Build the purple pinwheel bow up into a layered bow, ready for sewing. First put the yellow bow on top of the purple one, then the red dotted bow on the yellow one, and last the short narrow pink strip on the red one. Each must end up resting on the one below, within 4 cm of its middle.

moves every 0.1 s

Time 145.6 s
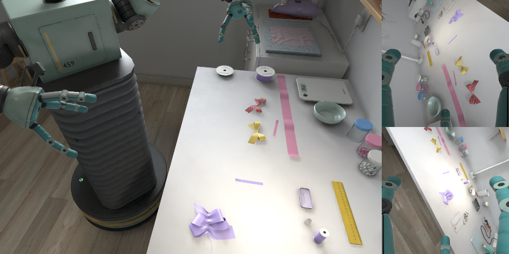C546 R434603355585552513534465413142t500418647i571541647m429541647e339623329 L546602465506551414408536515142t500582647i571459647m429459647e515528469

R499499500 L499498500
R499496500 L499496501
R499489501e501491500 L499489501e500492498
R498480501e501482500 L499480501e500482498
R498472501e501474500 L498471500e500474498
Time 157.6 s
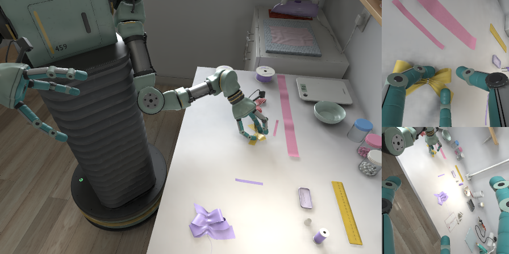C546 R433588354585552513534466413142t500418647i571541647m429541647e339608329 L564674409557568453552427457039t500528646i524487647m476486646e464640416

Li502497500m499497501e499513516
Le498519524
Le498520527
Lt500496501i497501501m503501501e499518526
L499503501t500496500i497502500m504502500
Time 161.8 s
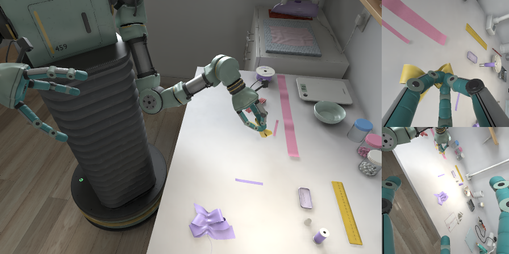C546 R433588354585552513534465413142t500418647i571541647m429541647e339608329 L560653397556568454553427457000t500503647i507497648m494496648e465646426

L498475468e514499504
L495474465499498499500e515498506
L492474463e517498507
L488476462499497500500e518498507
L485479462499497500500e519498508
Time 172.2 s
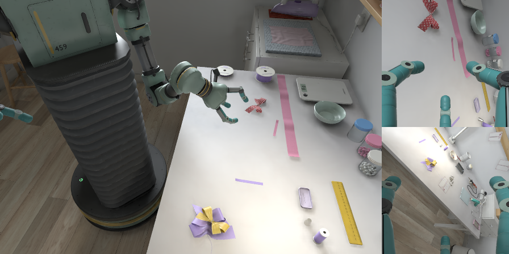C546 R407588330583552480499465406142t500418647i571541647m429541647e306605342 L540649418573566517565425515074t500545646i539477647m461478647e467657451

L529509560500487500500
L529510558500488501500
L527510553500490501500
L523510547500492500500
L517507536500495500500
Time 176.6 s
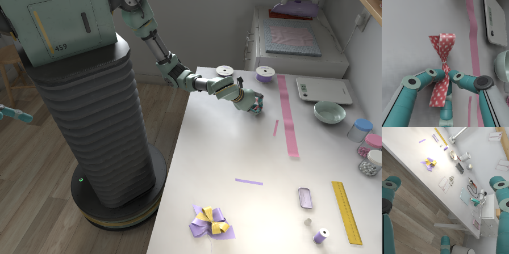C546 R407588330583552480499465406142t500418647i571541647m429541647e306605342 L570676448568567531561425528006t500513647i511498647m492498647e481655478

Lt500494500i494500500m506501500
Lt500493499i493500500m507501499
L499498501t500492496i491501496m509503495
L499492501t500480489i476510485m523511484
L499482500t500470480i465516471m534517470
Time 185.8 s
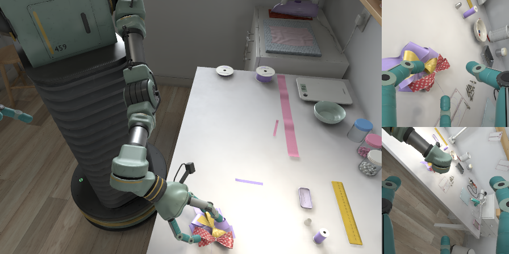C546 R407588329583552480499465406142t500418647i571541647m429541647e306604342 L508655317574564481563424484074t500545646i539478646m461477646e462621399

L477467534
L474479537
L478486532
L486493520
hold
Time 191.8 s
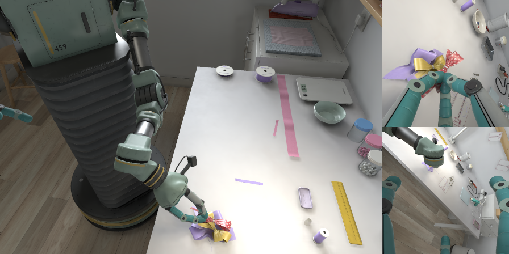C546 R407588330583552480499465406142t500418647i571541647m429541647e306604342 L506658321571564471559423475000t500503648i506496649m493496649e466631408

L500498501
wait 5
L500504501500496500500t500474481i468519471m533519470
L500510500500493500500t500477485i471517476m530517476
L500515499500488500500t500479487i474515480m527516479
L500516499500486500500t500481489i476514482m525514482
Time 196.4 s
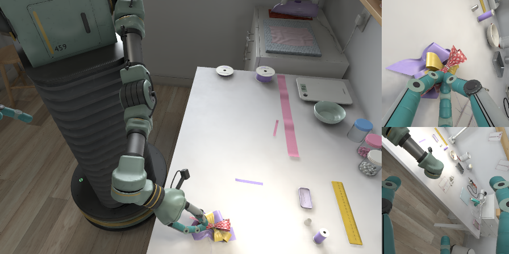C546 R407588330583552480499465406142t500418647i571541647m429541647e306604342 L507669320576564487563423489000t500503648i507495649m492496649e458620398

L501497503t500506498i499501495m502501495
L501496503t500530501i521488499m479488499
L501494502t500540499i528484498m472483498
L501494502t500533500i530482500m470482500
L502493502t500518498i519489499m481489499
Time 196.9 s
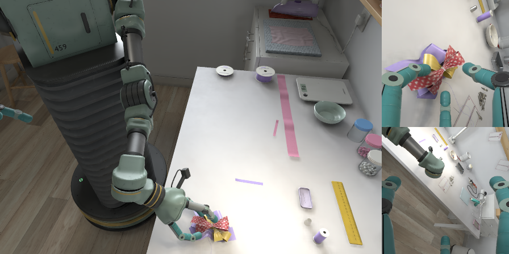C546 R407588330583552480499465406142t500418647i571541647m429541647e306604342 L507667320576564487563423489063t500541647i533481647m466481647e459620398

L502494502t500506499m491495499
L502493502
L501494502
L501493502
L501494502
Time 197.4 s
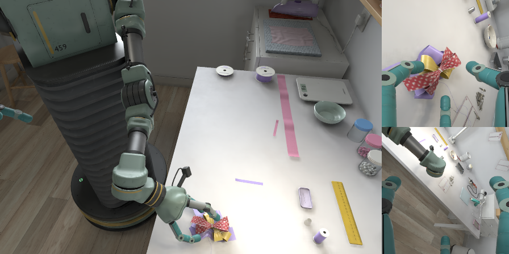C546 R407588330583552480499465406142t500418647i571541647m429541647e306604342 L508665320576564487563423489074t500545647i539477646m461478647e460620398

L501493502
L501490503
L500483503
L500472503e508496499
L498462504e509496499
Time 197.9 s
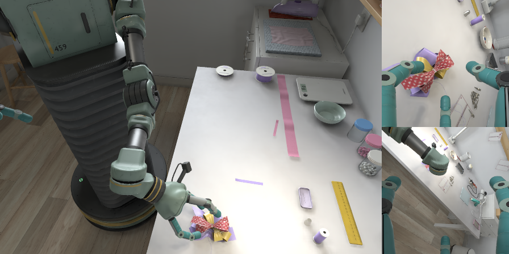C546 R406588330583552480499465406142t500418647i571541647m429541647e306604342 L508659320576564487563423489074t500545647i539477646m461478647e461621399

L489460508e507500501
L477465514e501506504
L473474516e497508505
L475482515e495507503
L484490510
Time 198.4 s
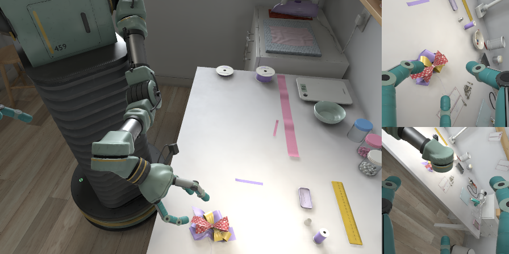C546 R406588330583552480499465406142t500418647i571541647m429541647e306604342 L499647325576564487563423489074t500545647i539477646m461478647e462623401

hold
hold
hold
L500498502
L500498503
L504498507
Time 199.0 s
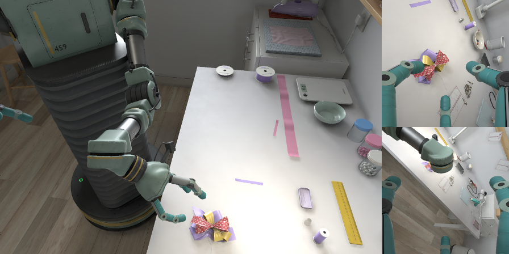C546 R407588330583552480499465406142t500418647i571541647m429541647e306604342 L498646325576564487563423489074t500545647i539477646m461478647e462624401

L510498514
L519498526500501500500
L527497536e526522527
L534498546500502500500e532526535
L538497550500502500500e534525539
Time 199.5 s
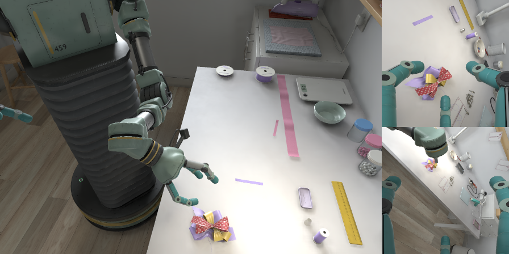C546 R407588330583552480499465406142t500418647i571541647m429541647e306604342 L508646338575564485563423488074t500545647i539477646m461478647e470632410

L540498553501503500500e533523542
L540498553e533520544
L540498553500503500500e532517545
L540497553500503500500e532514547
L540497553500503500500e531511549
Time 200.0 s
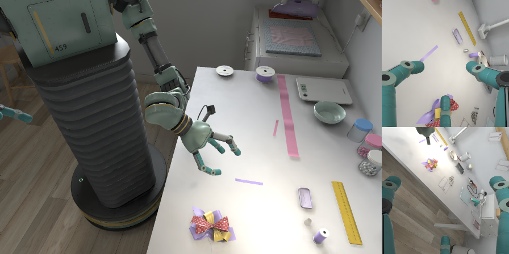C546 R407588330583552480499465406142t500418647i571541647m429541647e306604342 L523646358574565482563424485074t500545647i539477646m461478647e484641431

L540498553500503499500e530507550
L541499553500503499500
L540500553501503500500
L540502553501503500500
L540505553500503500500
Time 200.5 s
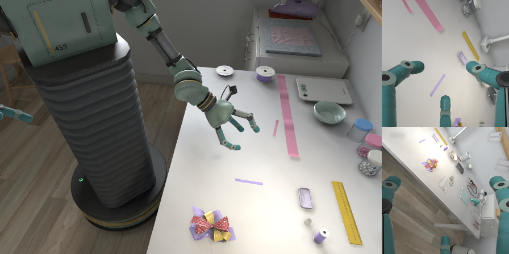C546 R407588330583552480499465406142t500418647i571541647m429541647e306604342 L543646383573565479562424481074t500545647i539477646m461478647e496644454

L540508553500503500500e512502557
L540510552500503500500e508501556
L539513551500503500500e504501554
L538516551500503500500e498501552
L537519550500503500500e495501549
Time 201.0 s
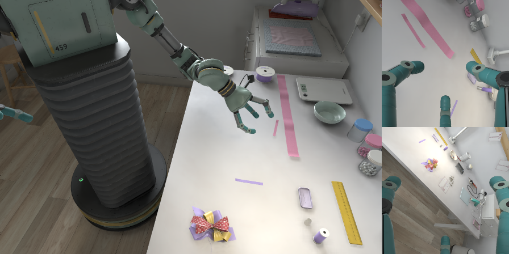C546 R407588330583552480499465406142t500418647i571541647m429541647e306605342 L560652405572565475561424478074t500545647i539477646m461478647e499645478

L536520549500503500500
L533520544
L529518539500502499500
L522514529
L515510521
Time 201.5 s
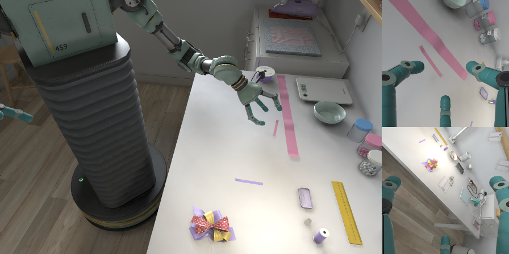C546 R407588330583552480499465406142t500418647i571541647m429541647e306604342 L573660422571565473560424476074t500545647i539477646m461478647e495645494

L508505512
hold
hold
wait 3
L499499499
L499499498
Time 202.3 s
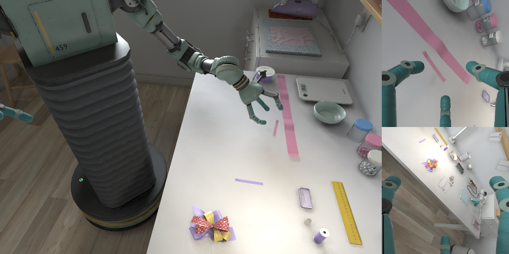C546 R407588330583552480499465406142t500418647i571541647m429541647e306604342 L574661424572564473560423476074t500545647i539477646m461478647e494645496

hold
L499499500
hold
hold
L505502499t500499500
L511506496t500496499i495503499m505503499
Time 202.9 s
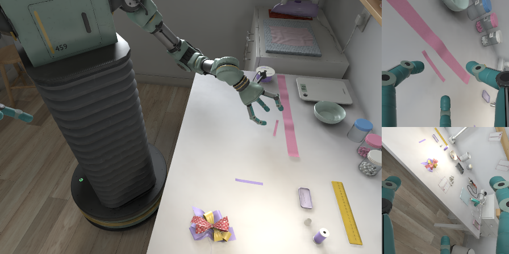C546 R407588330583552480499465406142t500418647i571541647m429541647e306604342 L575662423572564473560423476074t500545647i539477646m461478647e495645495

L520513493499500500500t500497500i497502500m503501500
L525519491t500496500i496503500m504502500e493511467
L524522491t500492499i491505499m509505499e486516460
L517522493t500501500i500500501m499500500e483516460
L509519496500500500500e485512471
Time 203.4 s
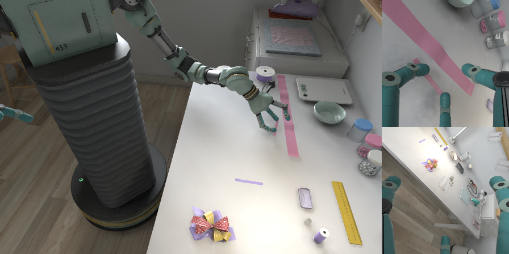C546 R407588330583552480499465406142t500418647i571541647m429541647e306604342 L584671419571564472560423477060t500539646i533481646m467481646e492649483

L504515499e489508481
L501509501e493505489
hold
Li501497500
Li502496500
Lm500497501
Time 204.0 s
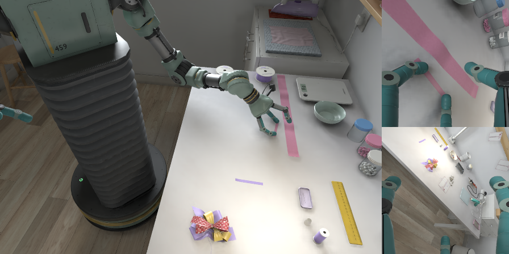C546 R407588330583552480499465406142t500418647i571541647m429541647e306604342 L584673419572564472560423477066t500542646i535482646m464481646e489651478

Lt500496500i496500500m504500501
L499502501t500495500
Li495501500m505501500
L499502501t500495500i496501500m505501500
L498502502t500495500i496501500m505501500
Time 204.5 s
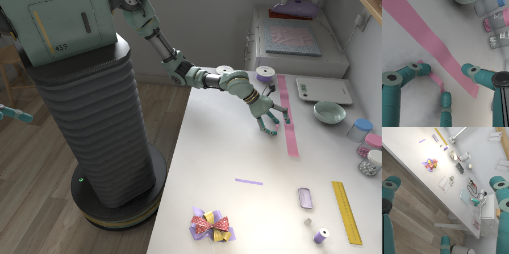C546 R407588330583552480499465406142t500418647i571541647m429541647e306604342 L584674419571564472560423477054t500536647i530484646m469484646e488651478

L498502502t500495500i496501500m505501500
L498502502t500495500i496501500m504501500
L498502501t500495500i496500500m504501500
L498502501t500495500i496500501m504501501
L498502501t500495500i497500501m504500501
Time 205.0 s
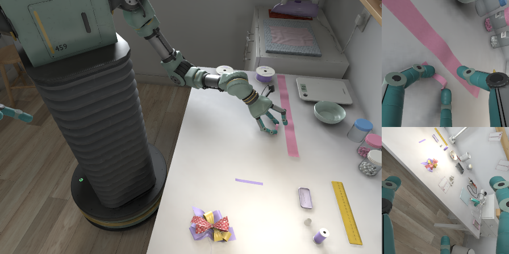C546 R407588330583552480499465406142t500418647i571541647m429541647e306604342 L584675419572564472560423477040t500528647i525488646m476488646e488652478

Lt500495500i496500501m504500501
L498502502t500495500i496501500m505501500
L498502502t500495500i496501500m505501500
L498502502t500495500i496501500m505501500
L498502501t500495500i496500500m504501500
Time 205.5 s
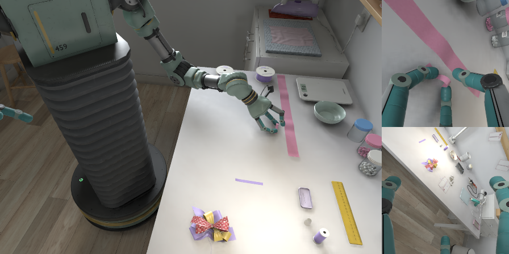C546 R407588330583552480499465406142t500418647i571541647m429541647e306604342 L583675420571564472560423477027t500521647i520491646m481491646e487652479

L498502501t500495500i496500500m504501500
Lt500495500i496500501m504501500
L498502502t500495500m504501501
Lt500495500i497500501m504501501
L498502502t500495500i496500500m504501500
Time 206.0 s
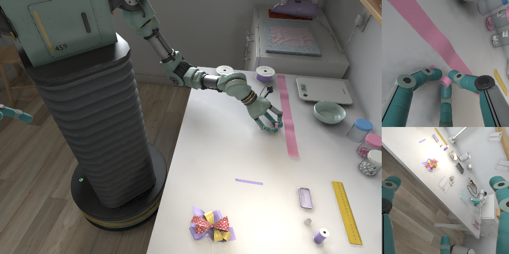C546 R407588330583552480499465406142t500418647i571541647m429541647e306604342 L583676420572564472560423477014t500514647i515494646m487494647e487652479

Lt500495500i495500500m505501500
L498502502t500495500i496500500m505501500
L498502502t500495500i496500501m504501500
L498502502t500495500i496500501m504501500
Lt500494500i496500501m505501500
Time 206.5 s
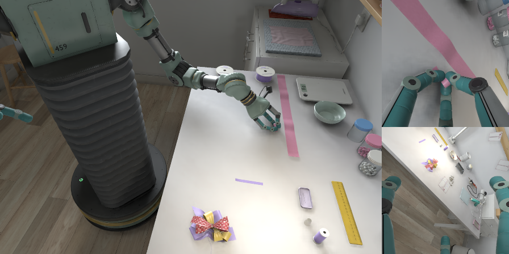C546 R407588330583552480499465406142t500418647i571541647m429541647e306604342 L582676420572564472560423477002t500508647i510497646m492497647e486653479

L499503501t500493499i495501500m505502500
L499503501t500498499i494501500m506502500
Li493502499m503500499
L500502501t500493497i495500498m505501498
L500498501t500488495i492502495m509503495
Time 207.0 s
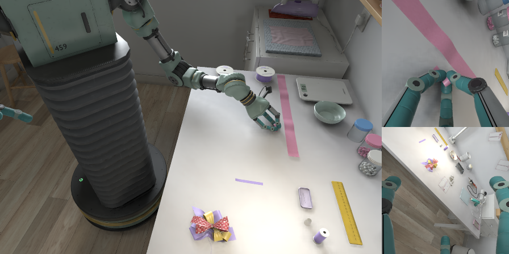C546 R407588330583552480499465406142t500418647i571541647m429541647e306604342 L582676420572564472560423477001t500509649i508498648m493498648e486653479

L499492501t500485493i488504492m513505492
L499481500t500485492i486506491m515507491
L498470499
L496463496
L493463492
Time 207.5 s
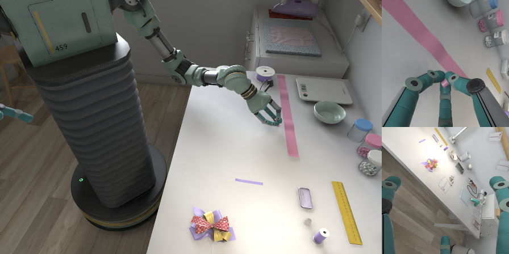C546 R407588330583552480499465406142t500418647i571541647m429541647e306604342 L581667419571564472560423477000t500507648i508496647m494496648e489651480

L491469489
L491478488
L493488492
hold
hold
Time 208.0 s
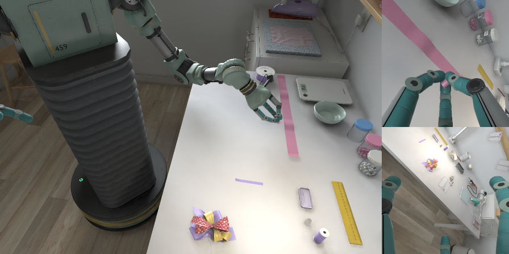C546 R407588330583552480499465406142t500418647i571541647m429541647e306604342 L578660415571564472560423477000t500507648i508496647m493496648e491650478

hold
hold
hold
hold
hold
hold
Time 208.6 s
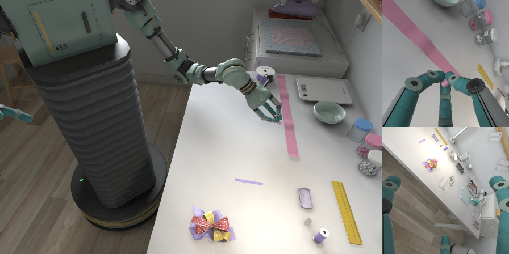C546 R407588330583552480499465406142t500418647i571541647m429541647e306604342 L578660415571564472560423477000t500506648i508496647m493496648e492650478

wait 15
L499498500
L495497494500501500500
L490495487500503500500
L481491474501507500500
L473488463502511499500
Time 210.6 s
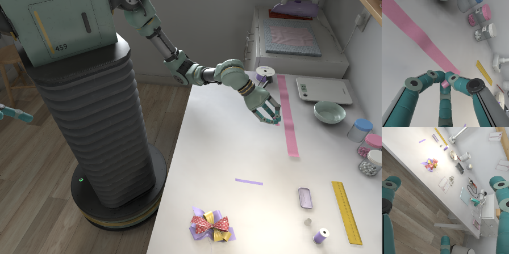C546 R407588330583552480499465406142t500418647i571541647m429541647e306604342 L575659411570565470559424475000t500506648i508496647m493496648e492650476

L466486453504515499500
L464486448504518498500e508494482
L463486446504520498500
L462488446505522498500
L461490446505523498500
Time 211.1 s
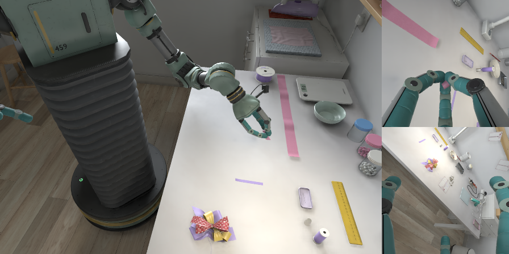C546 R407588330583552480499465406142t500418647i571541647m429541647e306604342 L560653388562565457548424456000t500506648i508496647m493496648e494648469

L462491446505523498500
L463492446504523497500
L463493447504524497500
L463495447504524497500e491498462
L463495447504523497500e479501454
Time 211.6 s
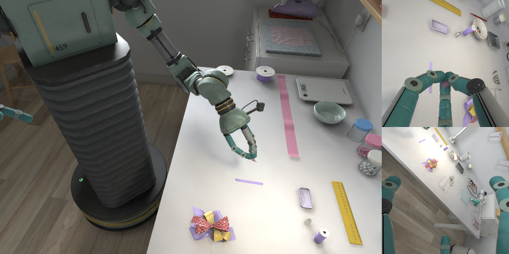C546 R407588330583552480499465406142t500418647i571541647m429541647e306604342 L545651366549566444528427438000t500506648i508496647m493496648e495645456

L462495445503523497500e470502447
L462494445503522496500e469498447
L461496444503521496500e469494448
L461499445502520496500e470491450
L462504445502518496500e469489453
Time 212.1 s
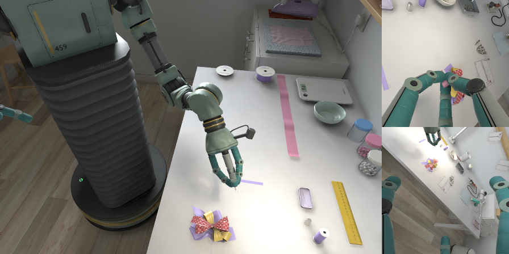C546 R407588330583552480499465406142t500418647i571541647m429541647e306604342 L526650339530568433500430429000t500506648i508496647m493496648e483644434

L464510448501516497500e467488457
L470517457501510498500e462490462
L477522468500505499500e465493471
L485522480500502499500e474497483
L491519490
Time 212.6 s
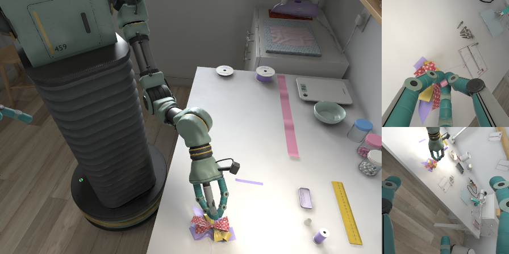C546 R406588329583552480499465406142t500418647i571541647m429541647e306604342 L514657320522568430487431429000t500506648i508496647m494497648e469641420

L496516496
L499514499
L500509501
hold
hold
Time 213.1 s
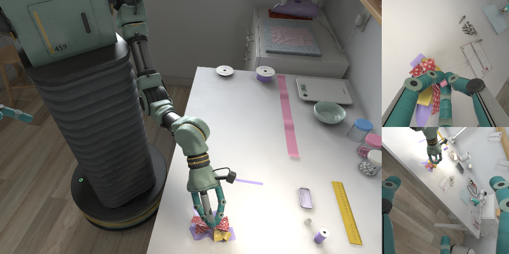C546 R407588330583552480499465406142t500418647i571541647m429541647e306604342 L513663319522568430486431429000t500506648i508496647m494497648e466641419

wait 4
L501498502
hold
hold
hold
Lt500488494i487507492m514507491
L500499500t500503499i499500498m501500497
Lt500531502i524486502m475485502
Lt500549500i538478500m461477500
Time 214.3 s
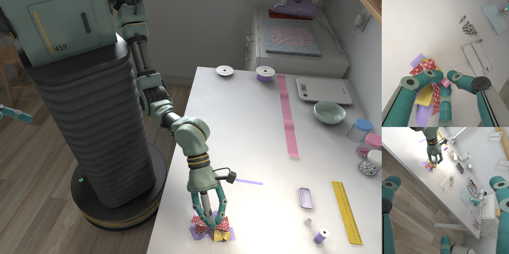C546 R407588330583552480499465406142t500418647i571541647m429541647e306604342 L513663319522568430486431429023t500521649i517490648m484491648e466641419

L500498500t500542499i537479500
L500498500t500527497i526485498m473484497
L500498500
L500499500
hold
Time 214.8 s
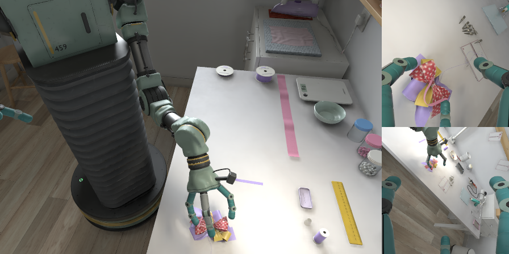C546 R407588330583552480499465406142t500418647i571541647m429541647e306604342 L513663318522568430487431429099t500558647i550471647m450471647e466641419

L499498500
L499498500
L499498499
hold
hold
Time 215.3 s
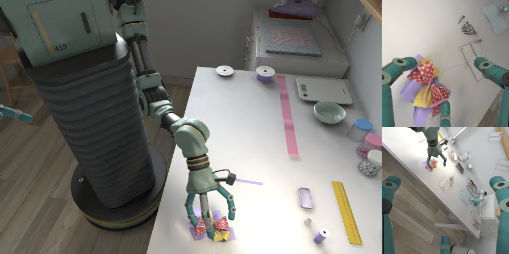C546 R407588330583552480499465406142t500418647i571541647m429541647e306604342 L513663318522568430487431429100t500558647i550471647m450471646e466641418

L500498500
hold
L500497499
hold
L500497500
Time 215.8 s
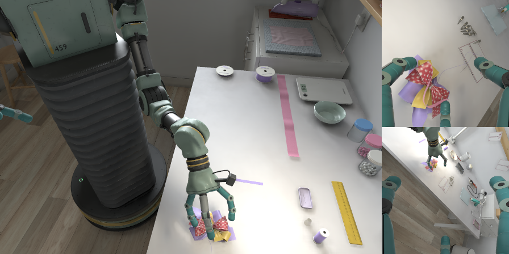C546 R407588330583552480499465406142t500418647i571541647m429541647e306604342 L513663317522568430486431429100t500558647i550471647m450471646e466640418

L500497500
L500497500
L500497500
L500497500
L500497500
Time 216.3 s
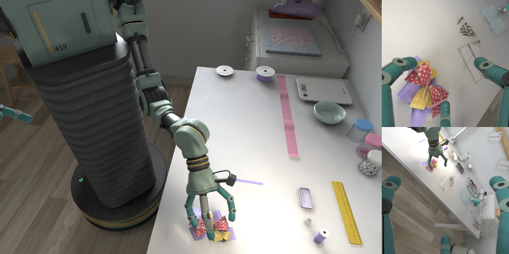C546 R407588330583552480499465406142t500418647i571541647m429541647e306604342 L513662316522568430486431429100t500558647i550471647m450471646e466640417

L500497500
L500496500
L499490501
L499482503
L498469509
